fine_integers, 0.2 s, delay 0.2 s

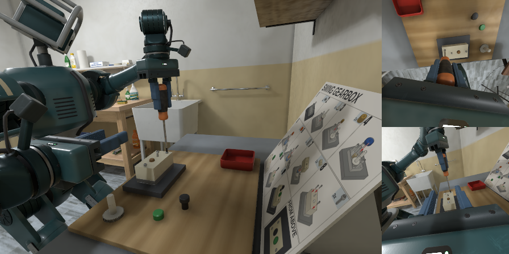R 410 -261 1050, 18 98 0, 98 -18 -1, 46. L 451 -61 1080, 1 -1 -100, -49 -87 0, 29. Base. Camera 641 -580 1159, -20 94 -26, 98 20 -6
41046,-26128,105007,-13412,-11122,-13306,4632,45138,-6086,108004,30278,-8007,273,2882,0,0,0

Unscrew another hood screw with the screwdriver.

41097,-26144,104979,-13413,-11118,-13302,4632,45185,-5868,107518,30947,5022,279,76,-4,-14,-2
